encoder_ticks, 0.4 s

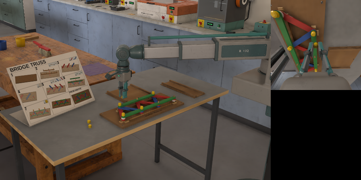R joints -48 87 152 153 0 -87 -42, 558 572 95, 0 1 -100, 100 0 0, 15. Torso joints 671. Base. Camera -697 1589 790, 69 -61 -38, -66 -75 1
1498,3040,152,153,2049,1060,1576,15,671,0,0,2048

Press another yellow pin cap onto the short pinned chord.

1547,3027,118,119,2047,1070,1526,0,671,0,0,2048
